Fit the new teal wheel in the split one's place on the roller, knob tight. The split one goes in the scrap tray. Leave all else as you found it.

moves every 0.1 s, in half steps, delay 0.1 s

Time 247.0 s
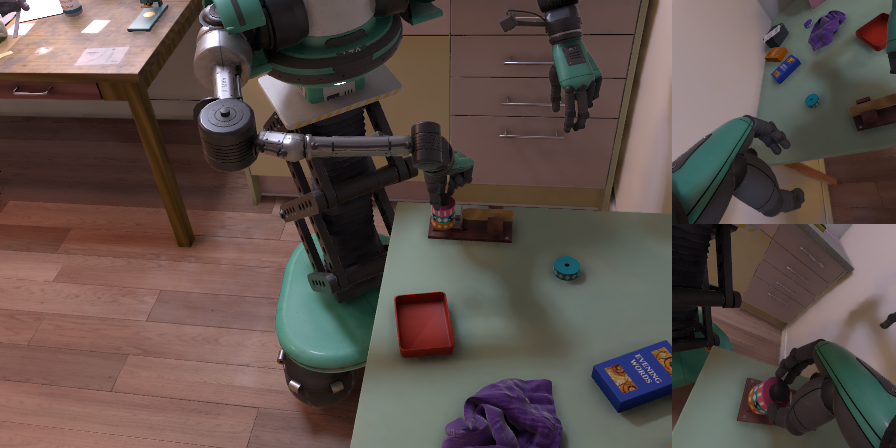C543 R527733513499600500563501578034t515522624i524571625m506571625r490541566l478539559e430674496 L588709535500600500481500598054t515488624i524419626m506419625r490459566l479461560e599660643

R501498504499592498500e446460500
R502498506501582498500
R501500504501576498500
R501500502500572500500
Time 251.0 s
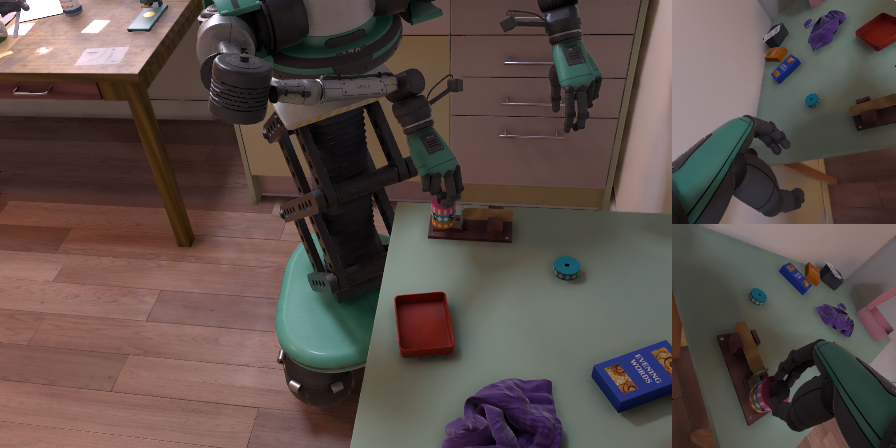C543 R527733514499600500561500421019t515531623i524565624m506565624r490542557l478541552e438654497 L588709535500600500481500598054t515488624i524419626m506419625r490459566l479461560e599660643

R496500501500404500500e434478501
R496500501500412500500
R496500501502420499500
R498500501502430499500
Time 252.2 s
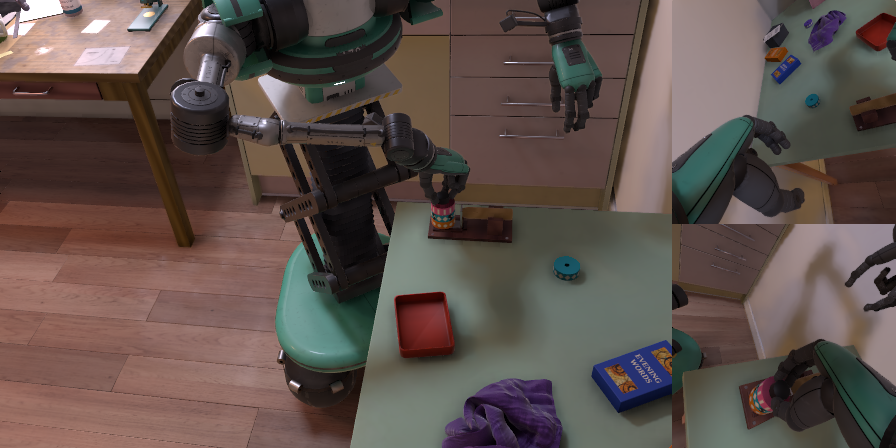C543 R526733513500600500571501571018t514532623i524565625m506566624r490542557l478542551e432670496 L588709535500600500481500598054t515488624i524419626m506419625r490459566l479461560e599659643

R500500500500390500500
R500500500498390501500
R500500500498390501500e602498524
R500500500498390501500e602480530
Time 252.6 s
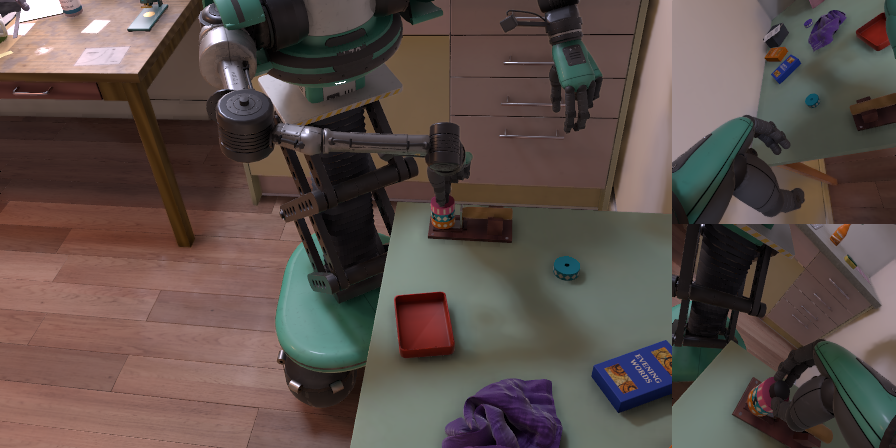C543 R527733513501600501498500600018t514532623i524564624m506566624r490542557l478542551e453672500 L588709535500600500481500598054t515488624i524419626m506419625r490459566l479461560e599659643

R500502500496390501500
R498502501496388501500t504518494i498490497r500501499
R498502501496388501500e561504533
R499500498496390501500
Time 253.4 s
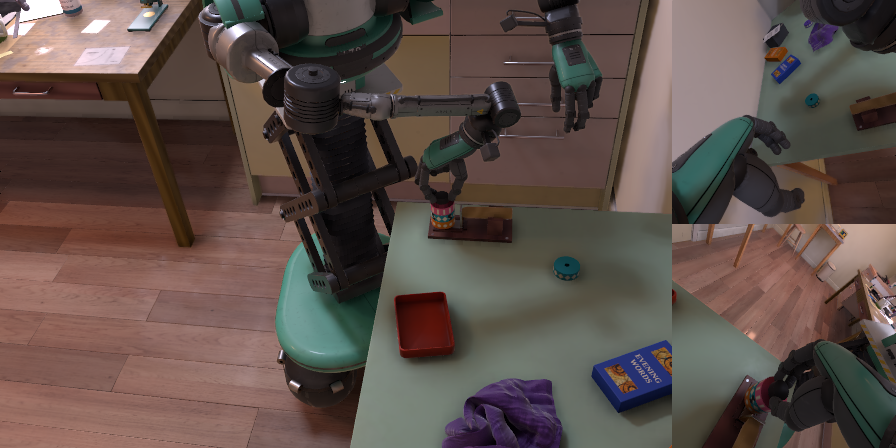C543 R527733513500600501401500513018t517531624i524564625m506564624r490543556l478542551e473669509 L588709535500600500481500598054t515488624i524419626m506419625r490459566l479461560e599659643

hold
R499500498498502501500t500510497i499494499m500496498
R499500498498504501500t500501500i500499500m500499500
R498500501500506500500t500499500i500501500m500501500
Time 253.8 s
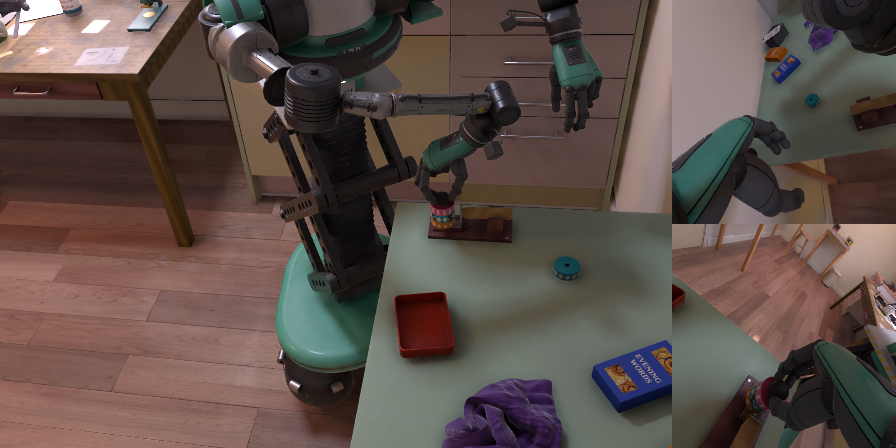C543 R527733513500600500401500513019t516530624i524565625m506565624r490543556l478542551e473669509 L588709535500600500481500598054t515488624i524419626m506419625r490459566l479461560e599659643

R498500501500510500500t500499500i500502500m500502500
R498500501500522500500t500499500i500503500m500503500
R498500499500536500500t500499500i500503500m500503500
R498500499500556500500t500498499m500503500
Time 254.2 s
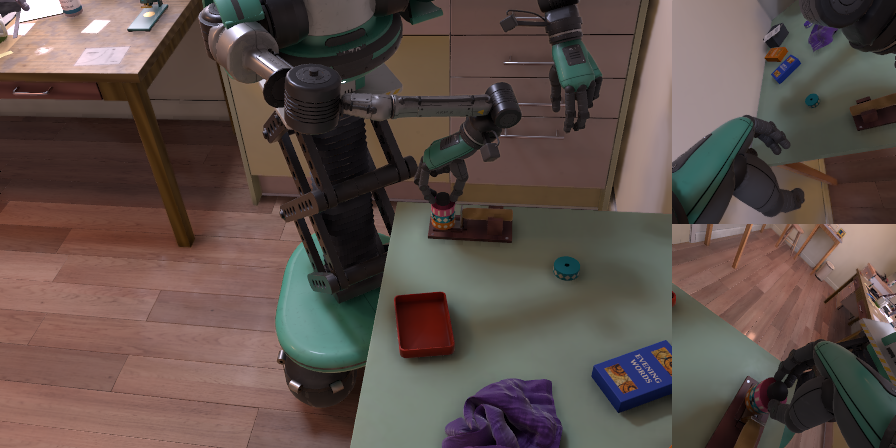C543 R527733513500600500403500525026t516526624i524567625m506567624r490543556l478542551e472671509 L588709535500600500481500598054t515488624i524419626m506419625r490459566l479461560e599659643

R498498499500576500500e477506485
R498500499500592500500t501499499e463492477
R498498499499604498500
R496498501501608498500e426506464
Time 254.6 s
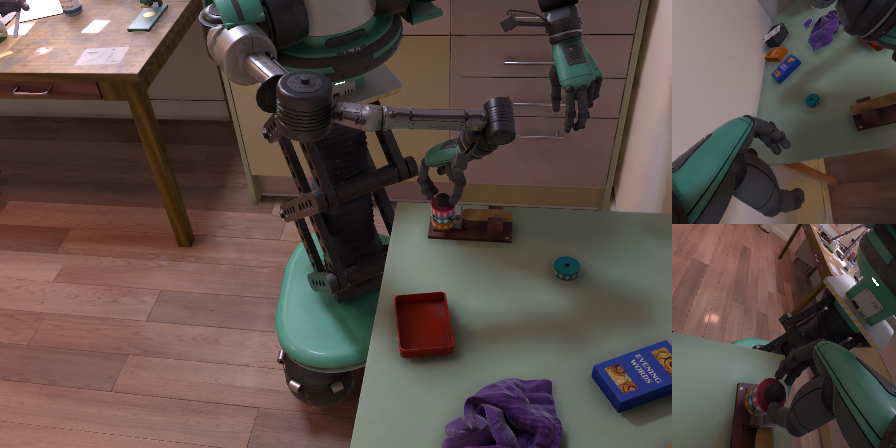C543 R527733513500600499433500575031t516523623i524569625m506569624r490543556l478542551e464672504 L588709535500600500481500598054t515488624i524419626m506419625r490459566l479461560e599660643

R496498501502610499500t502502500
R498498501502610499500t500500501i500501500r500499502l500499501
R498500501501610498500m500501500r500500503l500500502
R498498501501610498500i500501500r500500503l500499503
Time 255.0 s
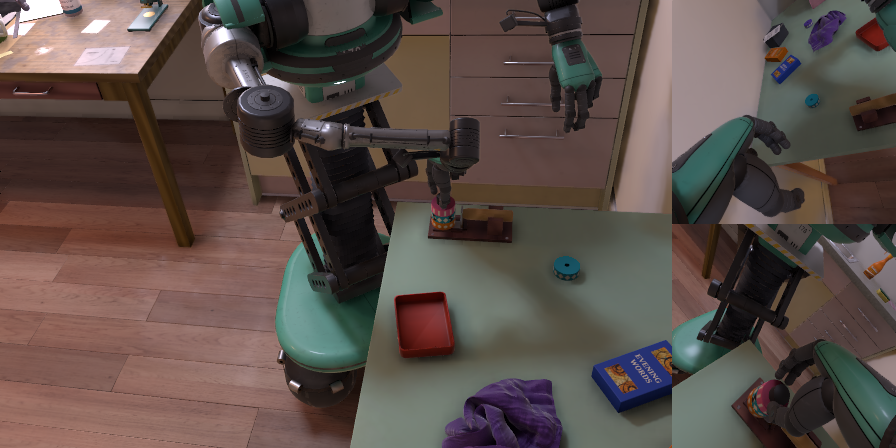C543 R526733513499600500508500600030t517524624i524569625m506569624r490542557l478541551e445674498 L588709535500600500481500598054t515488624i524419626m506419625r490459566l479461560e599659643

R501498502501608498500t499499500i500501500r500499504e401486487
R501498502499606498500i499501500m500501501r500500504l501498505
R501496502499604498500t499499500i499501500r500498506
R501496504501592496500r500498504l500500503e451452501
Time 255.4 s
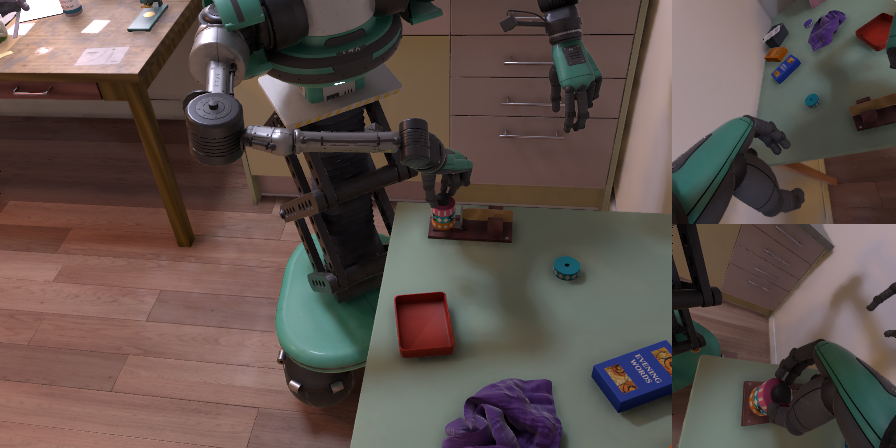C543 R526733513499600499577502564032t516523624i524570625m506571625r490542562l478540556e427669496 L588709535500600500481500598054t515488624i524419626m506419625r490459566l479461560e599659643

R501498504501580498500r500499503l500500502
R501498504502572499500e490442503
R501498504500568500500r500500501
R501500502500568500500l501500501
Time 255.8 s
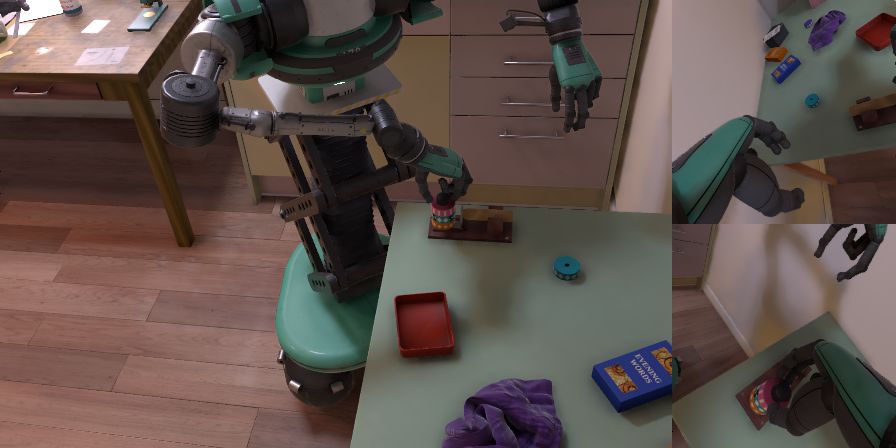C543 R527733514499600500599501510033t516523624i523571625m506571625r490540566l478539559e424658497 L588709535500600500481500598054t515488624i524419626m506419625r490459566l479461560e599659643

R502500501499572498500
R502498499499578498500
R504498499499586498500
R504500499502594499500e562520498
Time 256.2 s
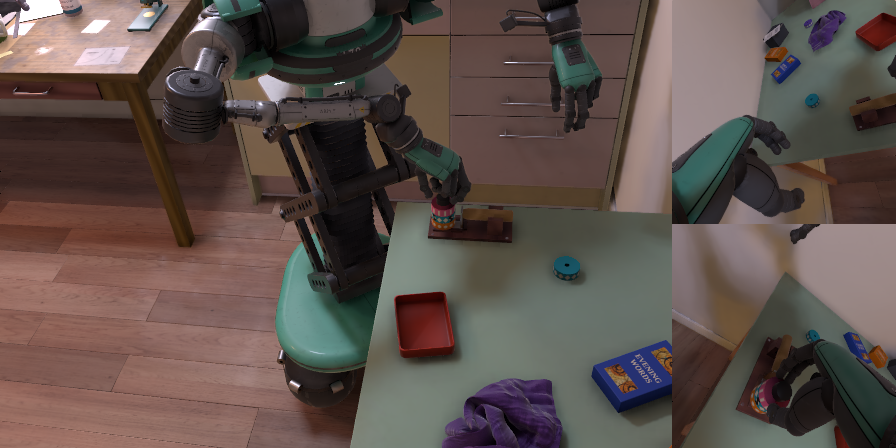C543 R527733514500600500590500457033t516523624i523571625m506571625r490540566l479539559e428663496 L588709535500600500481500598054t515488624i524419626m506419625r490459566l479461560e599659643

R504500499502600499500
R502500499500606500500e596520509
R502500499501610502500
R501500498501610502500e598532523
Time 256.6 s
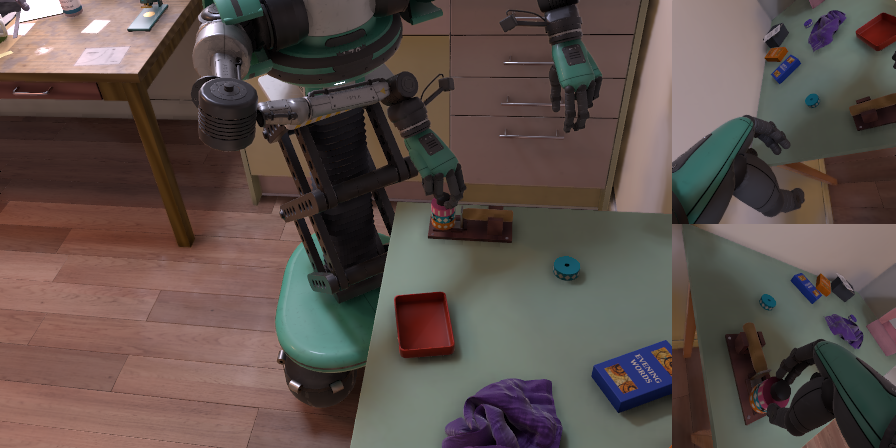C543 R527733514501600500537500407033t516523624i523571625m506571625r490540566l479539559e446667498 L588709535500600500481500598054t515488624i524419626m506419625r490459566l479461560e599659643

R500500500501610504500e595512528
R498500501501610504500e592476533
R498500501501610502500e580462536
R499498498501610502500e560490531
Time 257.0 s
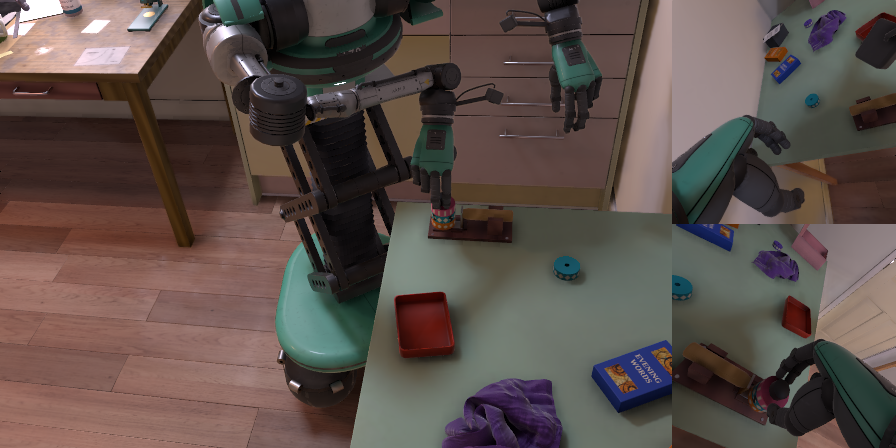C543 R527733513501600500449500414033t516523624i523571625m506571625r490540566l479539559e465665504 L588709535500600500481500598054t515488624i524419626m506419625r490459566l479461560e599659643

R499498498502608501500e544518525
R501502496504584501500e532518518
R503498495502540501500
hold
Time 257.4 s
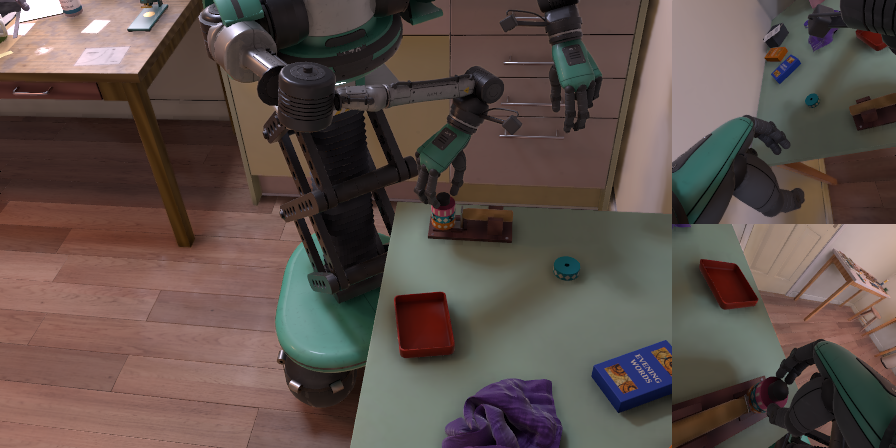C543 R528733512500600501410500457033t516523624i523571625m506571625r490540566l479539559e471667508 L588709535500600500481500598054t515488624i524419626m506419625r490459566l479461560e599659643

R499500502500500500500
hold
hold
hold
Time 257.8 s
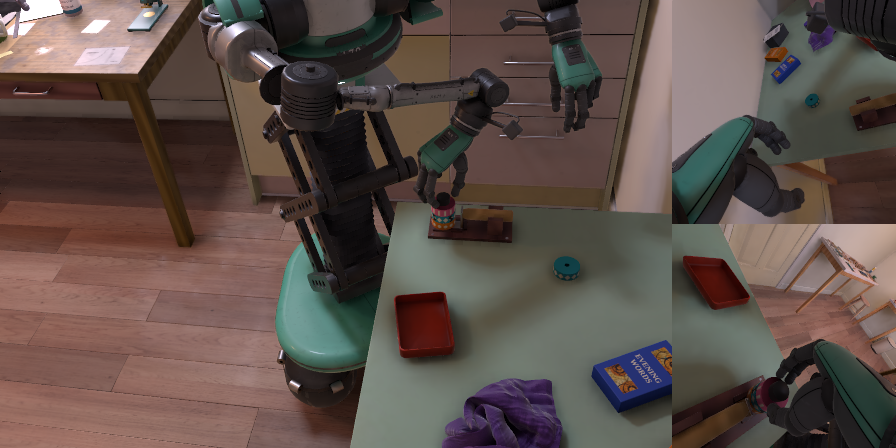C543 R528733512500600501410500457033t516523624i523571625m506571625r490540566l479539559e471668508 L588709535500600500481500598054t515488624i524419626m506419625r490459566l479461560e599659643

Rt499502500i500499500m500497500
Rt499508500i500493500m500491500
Rt500503500i500497501m500498500
Rt501506499i500498500m500497499r500500499l500500499
Rt501512497i500496499m500495498r500500497l500500497
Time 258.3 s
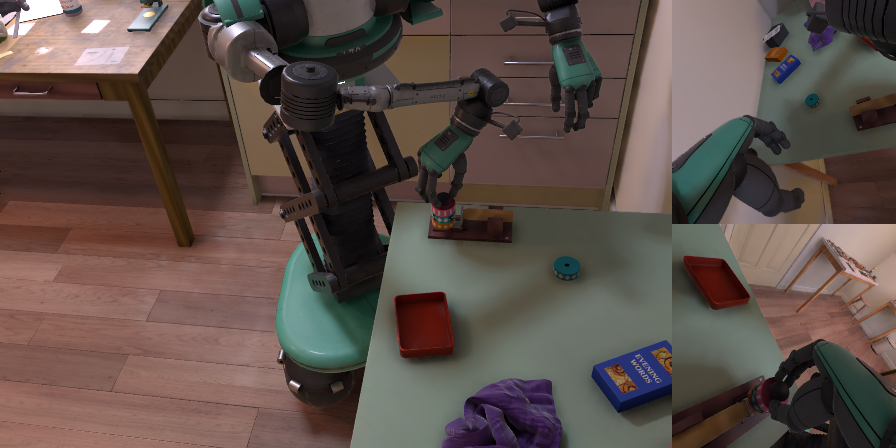C543 R528733512500600501410500457023t515529624i523567625m506566625r490540566l479539559e471668508 L588709535500600500481500598054t515488624i524419626m506419625r490459566l479461560e599659643

Rt502519494i499491497m500490496
Rr500500497l501500497
Rt501517495i499491498m500490497r500500497l501501498
Rr500500497l501501498
Rt501518494m500490496r500500497l500500498
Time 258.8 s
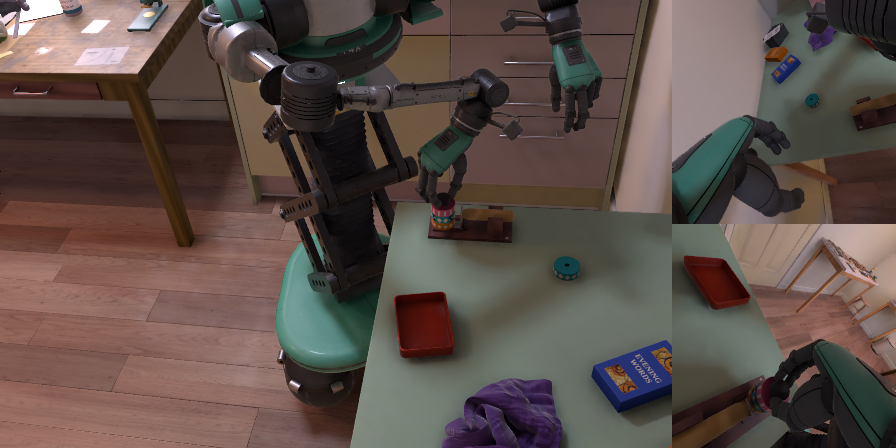C543 R528733512500600501410500457019t516531624i524565625m506565625r490540561l479540555e471668508 L588709535500600500481500598054t515488624i524419626m506419625r490459566l479461560e599659643

Rr500500497l500500498
Rt501519494i498491497m499490496l500500498
Rr500501498l500501498
hold
hold
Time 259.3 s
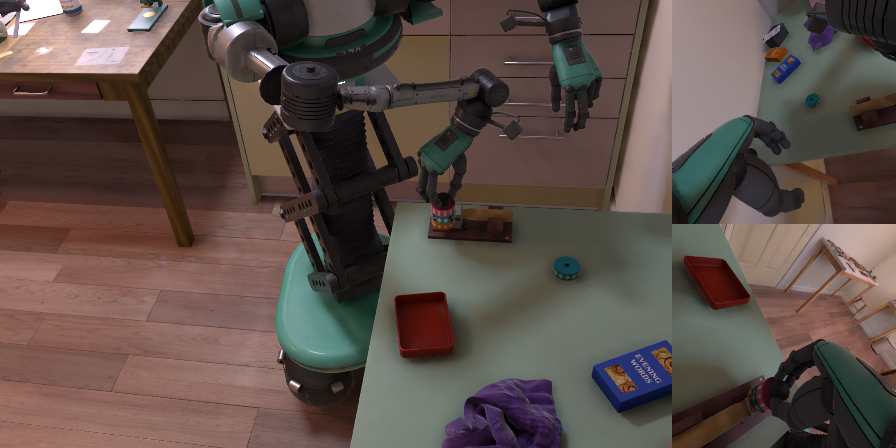C543 R528733512500600501410500457019t515531624i523565625m505565625r490540558l479541552e471668508 L588709535500600500481500598054t515488624i524419626m506419625r490459566l479461560e599659643

R500498500498486499500r500501499l500501499
R500498500498468499500e492498494
R501498502500448500500
R501498502500432500500r499501499e478466487
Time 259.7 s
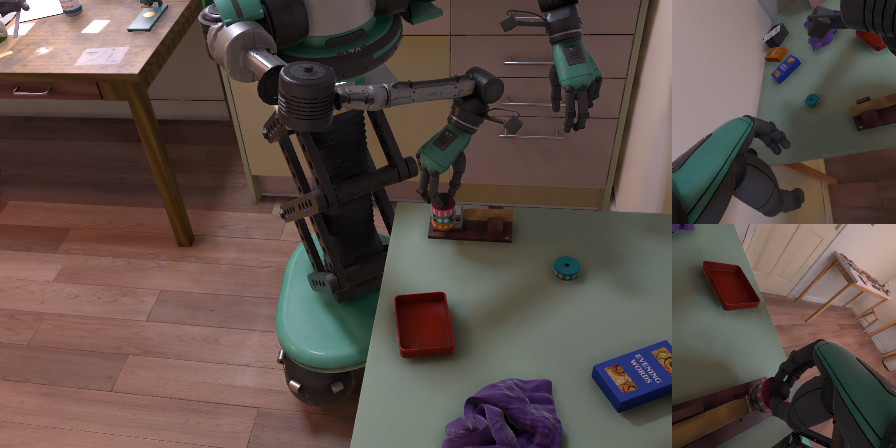C543 R528733512500600500426500433019t515531624i523565625m505565625r490541557l478542551e469667507 L588709535500600500481500598054t515488624i524419626m506419625r490459566l479461560e599660643

R499498502500416500500
R499498502498414501500
R499498502498444501500
R501500502500480500500
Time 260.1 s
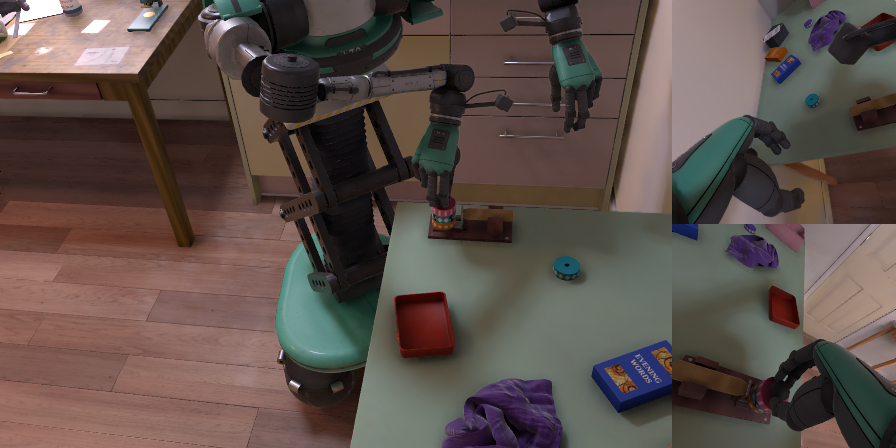C543 R528733513500600500465500406019t516531624i523565625m505565625r490542556l478542551e463660504 L588709535500600500481500598054t515488624i524419626m506419625r490459566l479461560e599659643

R500500500
R500498500500500500500
hold
R500500500500496500500
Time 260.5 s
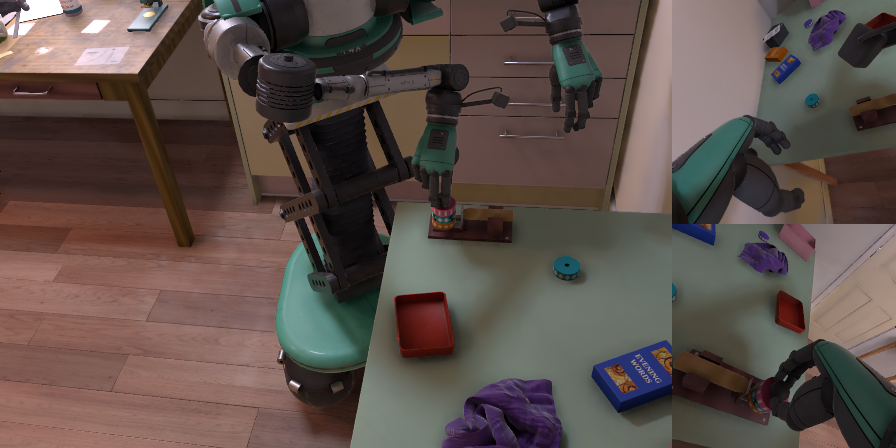C543 R528733513500600500466500406019t516531624i523565625m505565625r490542556l478542551e463660504 L588709535500600500481500598054t515488624i524419626m506419625r490459566l479461560e599659643

R500500500500474500500
R499500502500446500500
R499502502500420500500
R498502501500404500500
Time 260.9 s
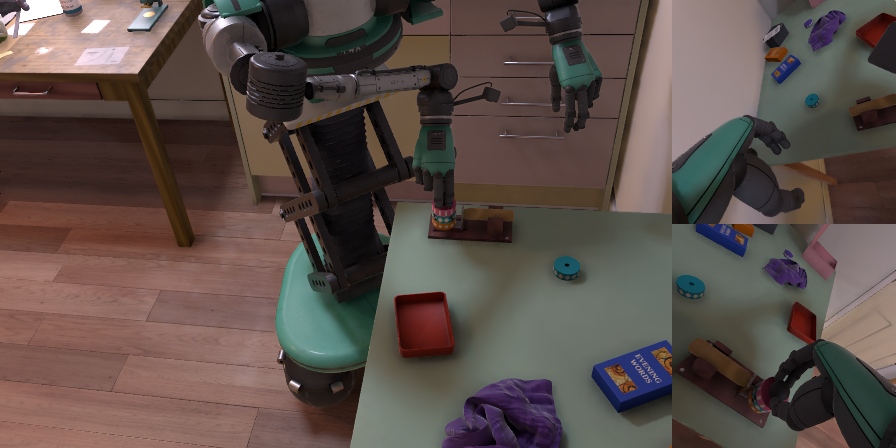C543 R528733513500600500512500401019t515531624i523565625m505565625r490542556l478542551e456657501 L588709535500600500481500598054t515488624i524419626m506419625r490459566l479461560e599659643

R498502501500398500500
R499502502500396500500
R497502503500398500500
R496502501500402500500
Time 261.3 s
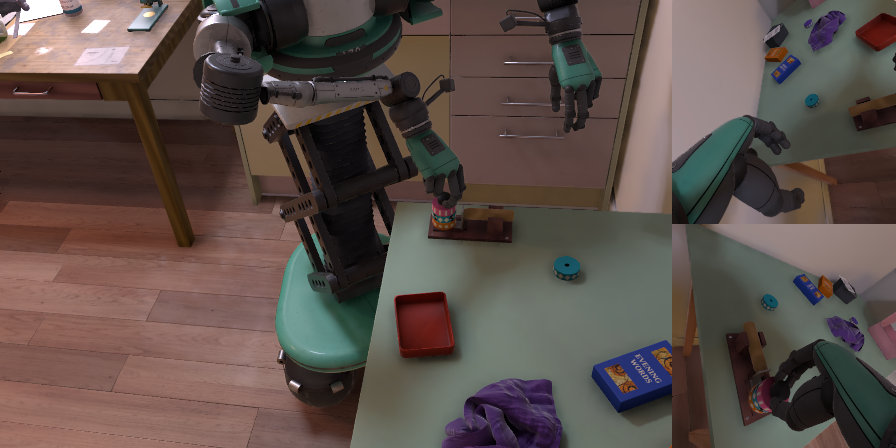C543 R527733513499600500571501429018t515531624i523565625m505565625r490542556l478542551e437654497 L588709535500600500481500598054t515488624i524419626m506419625r490459566l479461560e599659643

R498502501500408500500
R498504501500416500500
R498504499502424499500
R498504499502428499500
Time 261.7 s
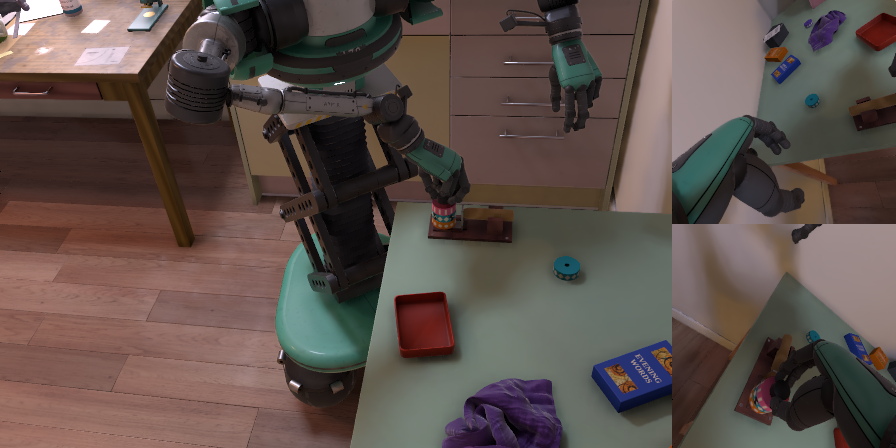C543 R527733514499600499599501486018t515532624i523565625m505565625r490542556l478542551e428651498 L588709535500600500481500598054t515488624i524419626m506419625r490459566l479461560e599659643

R499502498502430499500
R499502496500424500500
R499504496500414500500
R498504499502404501500
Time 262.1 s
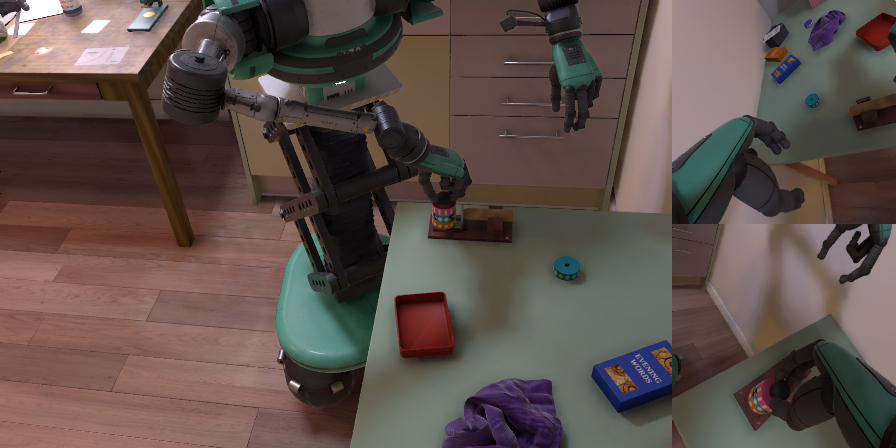C543 R527734513500600498591501542018t515531624i523565625m505565625r490542556l478542551e427657497 L588709535500600500481500598054t515488624i524419626m506419625r490459566l479461560e599659643

R498504501502400501500
R499504502502396501500
R501504502502394501500
R501504502502394501500t500518493m501489495r500501499
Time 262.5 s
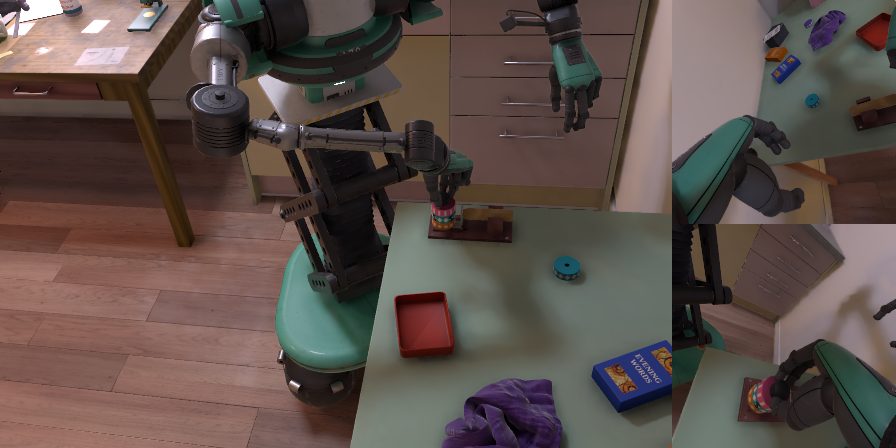C543 R527734512501600499537501593018t515531624i523565625m505565625r490542556l478542551e440670497 L588709535500600500481500598054t515488624i524419626m506419625r490459566l479461560e599659643

R499504502501394504500
R499504502499394504500
R501502502499394502500
R501502502499394502500
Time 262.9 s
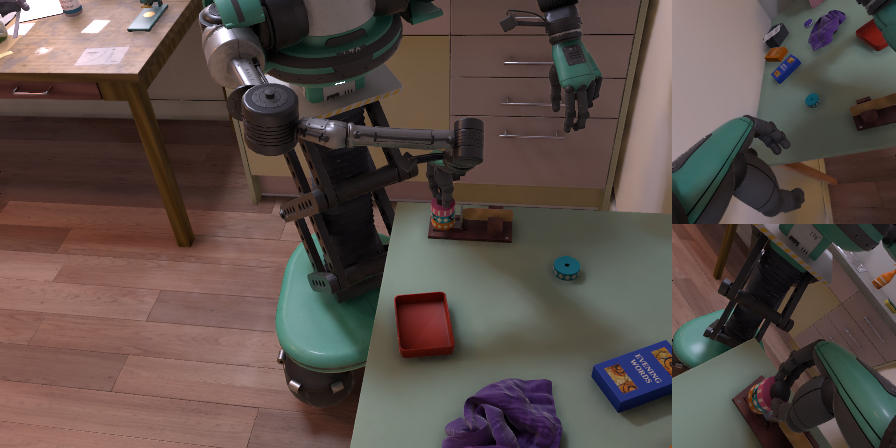C543 R527734512502600499461501592019t514531623i523564624m507564625r490543556l478542551e459672502 L588709535500600500481500598054t515488624i524419626m506419625r490459566l479461560e599659643

R501502502499394504500
R501502502499394504500
R501502502499394502500
R501502502499402502500
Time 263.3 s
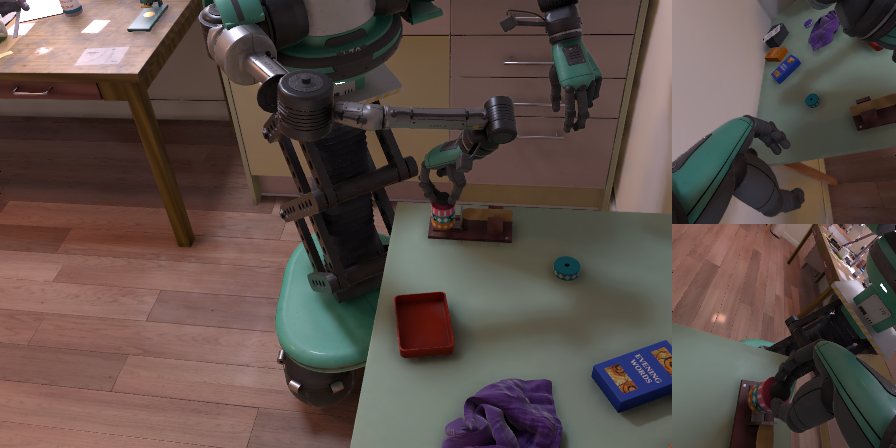C543 R527733512501600500407501538019t514530623i523564624m507564624r490543556l478542551e471671508 L588709535500600500481500598054t515488624i524419626m506419625r490459566l479461560e599659643

R501502502499438502500t502520494i499493498m499490496
hold
R499502502501496502500
hold
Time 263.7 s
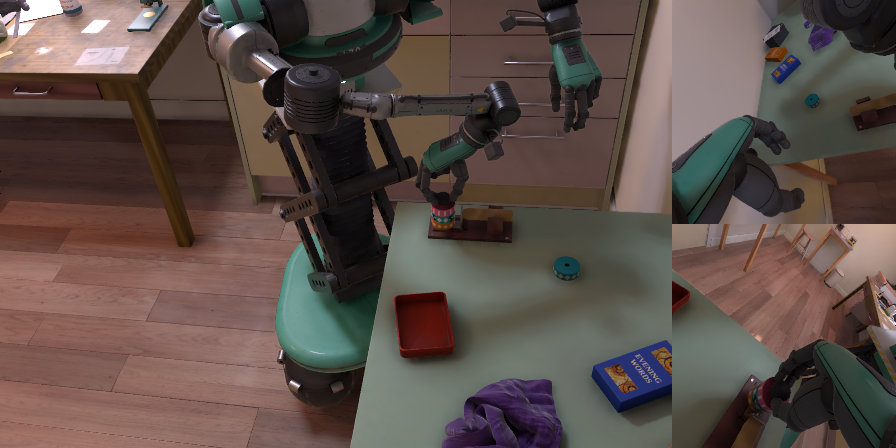C543 R527733512501600500401501510019t514531623i523564624m506564625r490543556l478542551e473670509 L588709535500600500481500598054t515488624i524419626m506419625r490459566l479461560e599659643

hold
R498496501
R499492502
hold
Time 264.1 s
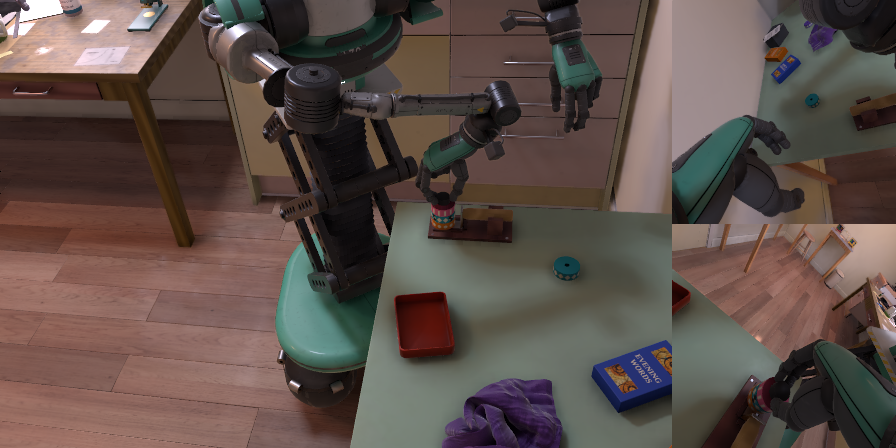C543 R527733512501600500401501511019t514531624i523564625m506565625r490543556l478542551e473669509 L588709535500600500481500598054t515488624i524419626m506419625r490459566l479461560e599659643

R499494502t503520493i499492498
hold
hold
hold
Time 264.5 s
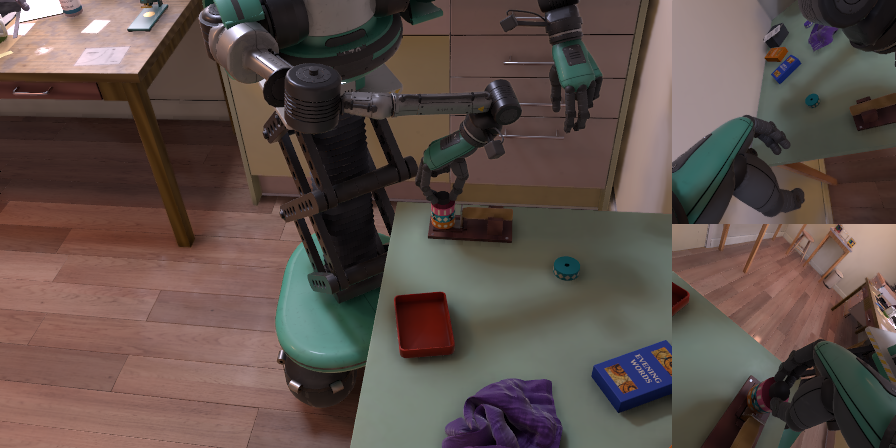C543 R527732512500600500401500511019t515531624i523564625m506565625r490543556l478542551e473669509 L588709535500600500481500598054t515488624i524419626m506419625r490459566l479461560e599659643

hold
R500502500
R500506500
R498506501
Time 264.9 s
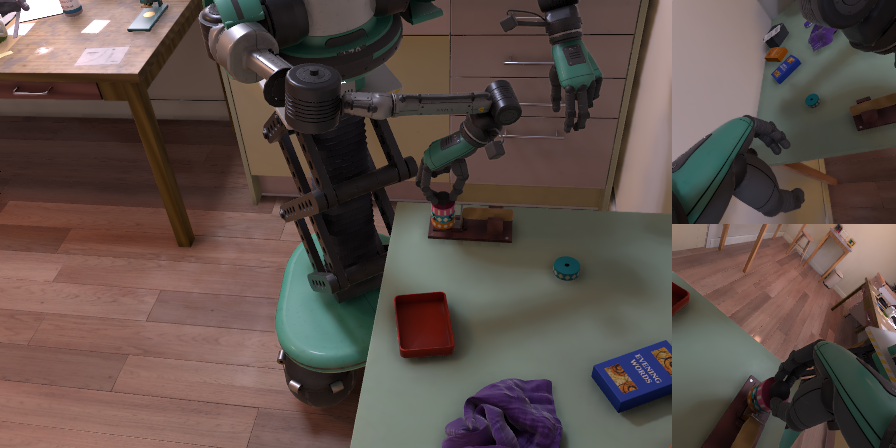C543 R528733512500600500401500511019t515531624i523564625m506564625r490543556l478542551e473670509 L588709535500600500481500598054t515488624i524419626m506419625r490459566l479461560e599659643

hold
hold
R498502501500502500500t501510497i499496499m500495498
R498502501500506500500t500499500i500499500m500499500
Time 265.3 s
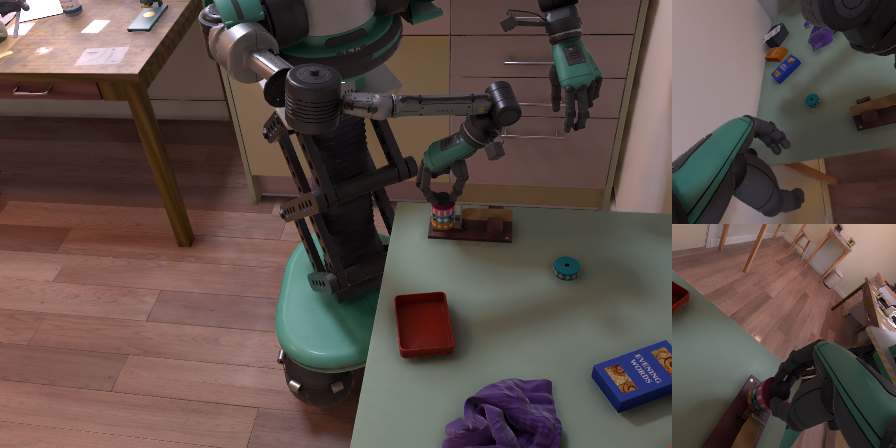C543 R528733512500600500401500511019t515531624i523565625m506564625r490543556l478542551e473670509 L588709535500600500481500598054t515488624i524419626m506419625r490459566l479461560e599659643

R498502501500508500500i500501500m500501500
R498500501500510500500t500499500i500502500m500502500e502496499
R500498500500520500500t500499500i500503500m500503500
R500496500500534500500t500498500i500503500m500503500
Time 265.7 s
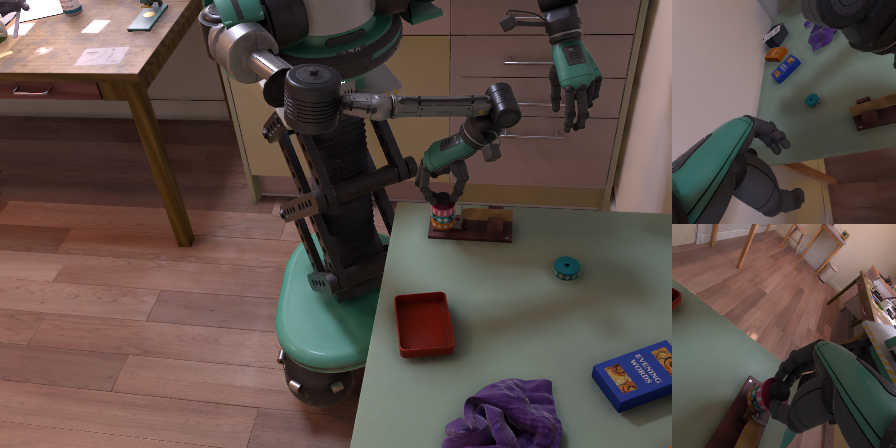C543 R527733512500600500402500521024t515528624i523567625m506567625r490543556l478542551e473670509 L588709535500600500481500598054t515488624i524419626m506419625r490459566l479461560e599660643

R498496499500556500500t500495500i500504500m500504500r500499504l500499503
R496498499500576500500e475508486
R498498499502592499500r500498507l501498506e465496478
R498498501502602499500i500501500m500501500l500499503
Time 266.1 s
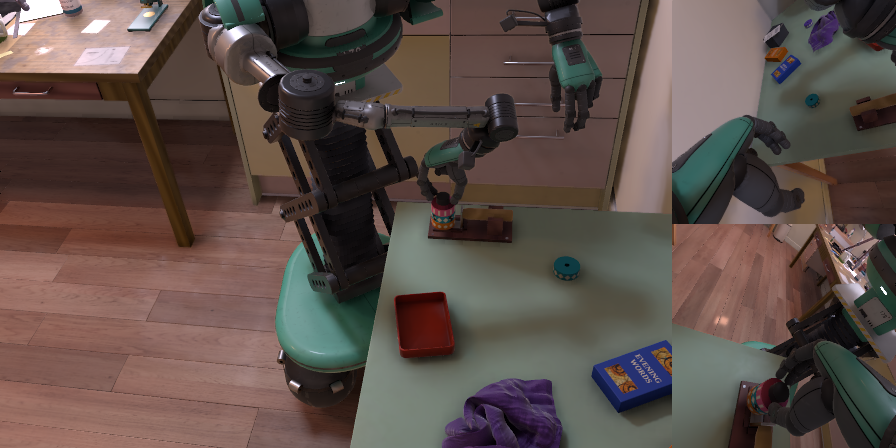C543 R527733512500600499426500567032t515523624i523570625m506570625r490541560l478540554e468671506 L588709535500600500481500598054t515488624i524419626m506419625r490459566l479461560e599659643

R498498501502606499500r500500503l500500503e430506465
R498498501502606499500r500500502l500500502
R498498501501608498500r500500502
R499500502501608498500r500500502
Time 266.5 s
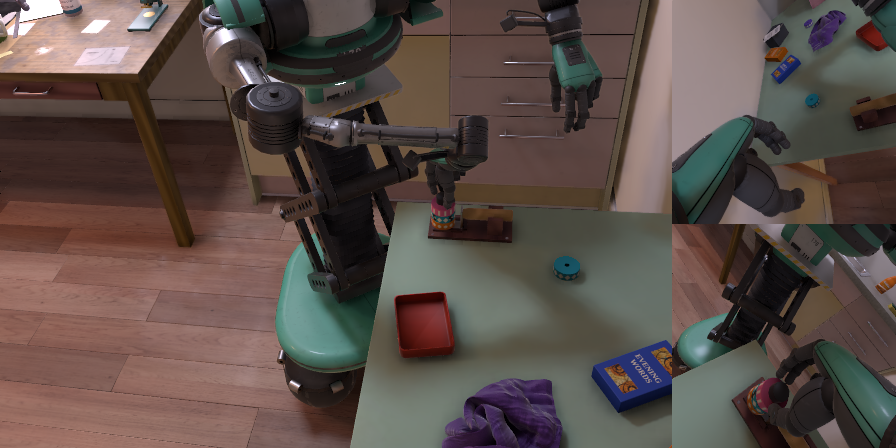C543 R527733512499600499496500600033t515523624i523571625m506571625r490541564l478540558e451673499 L588709535500600500481500598054t515488624i524419626m506419625r490459566l479461560e599660643

R499498502501608498500r500500502l501500501
R499498502501606498500e399488488
R499498502499606498500
R499498504499602498500l500499501
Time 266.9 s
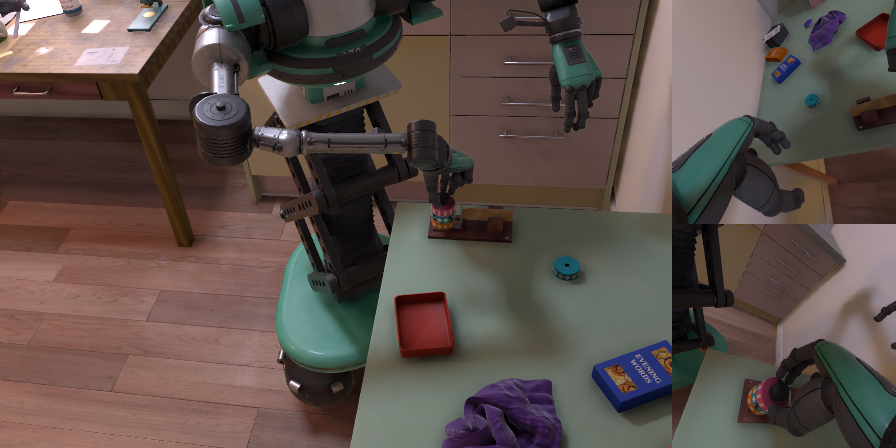C543 R527733513499600499575501566033t515523624i523571625m506571625r490541566l479540559e431671496 L588709535500600500481500598054t515488624i524419626m506419625r490459566l479461560e599659643

R501498504501590498500e446456500
R501498502501580498500
R501500502499574498500
R501500504500570500500
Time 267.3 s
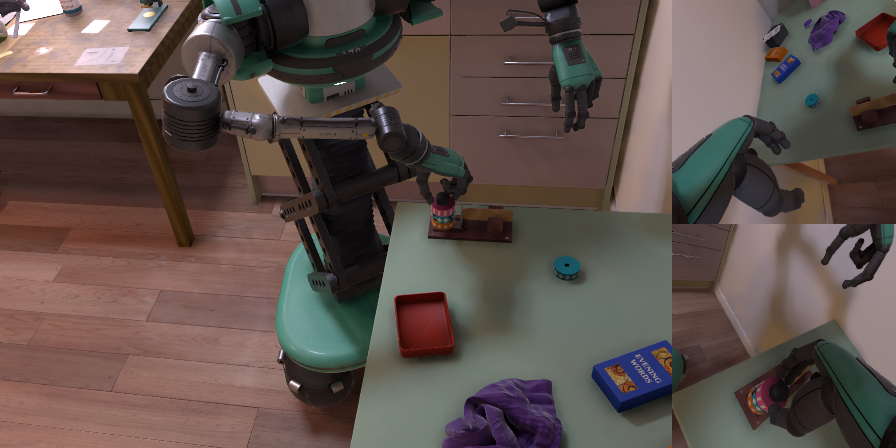C543 R527733513499600499598501519033t515523624i523571625m506571625r490540566l479539560e423662496 L588709535500600500481500598054t515488624i524419626m506419625r490459566l479461560e599660643

R501498504502570499500
R501500502502572499500
R502500499499576498500
R504498499499582498500
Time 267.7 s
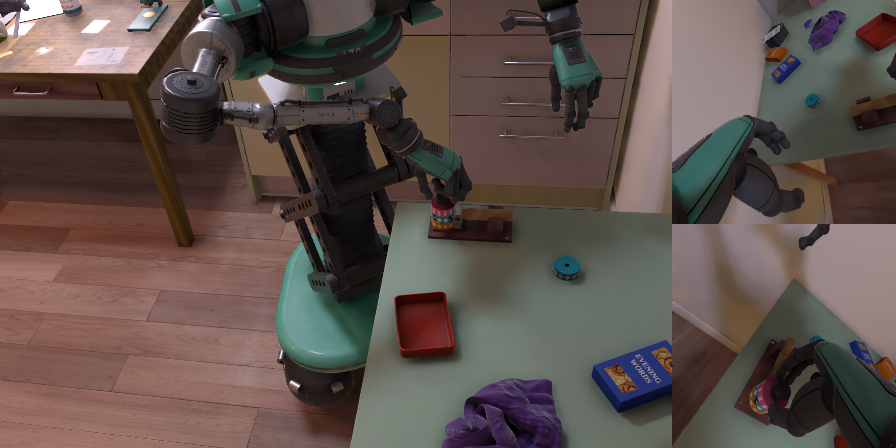C543 R527733513500600500591500459033t515523624i523571625m506571625r490540566l479539560e425662496 L588709535500600500481500598054t515488624i524419626m506419625r490459566l479461560e599660643

R504498499500592500500e560518498
R504500499500600500500
R504500499500604500500e595518507
R502502501501606502500e603510513
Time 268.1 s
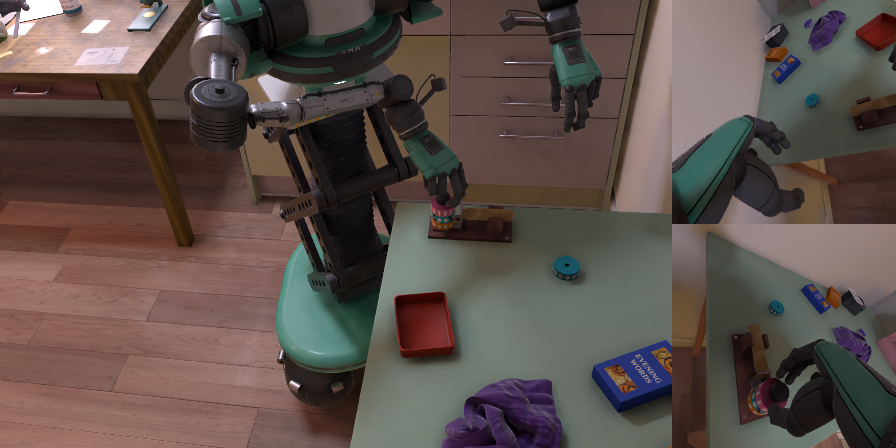C543 R527733513501600500549500413033t515523624i523571625m506571625r490540566l479539560e440666497 L588709535500600500481500598054t515488624i524419626m506419625r490459566l479461560e599659643

R502500499501608502500
R500498500501608502500e590524527
R498500501502608501500e585496531
R498500501502608501500e584462535
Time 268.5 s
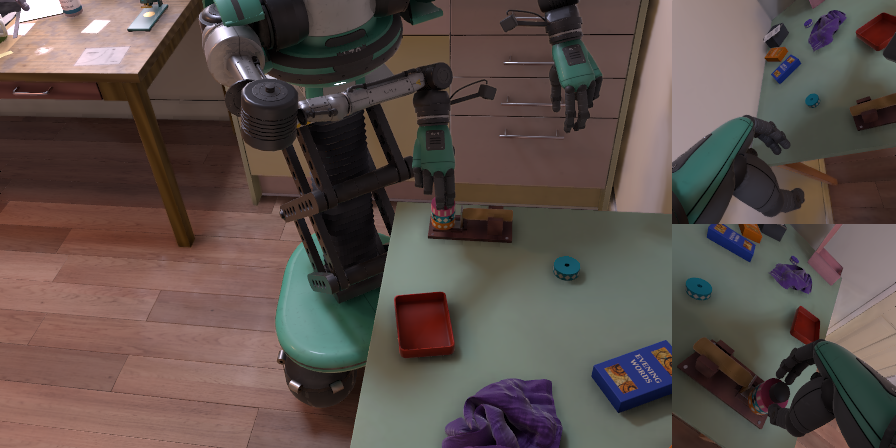C543 R528733513501600500463501407033t515523624i523571625m506571625r490540566l479539560e459669502 L588709535500600500481500598054t515488624i524419626m506419625r490459566l479461560e599659643

R500500500501610502500e572466534
R499498498501608502500
R499498498502580501500
R498500501502538501500
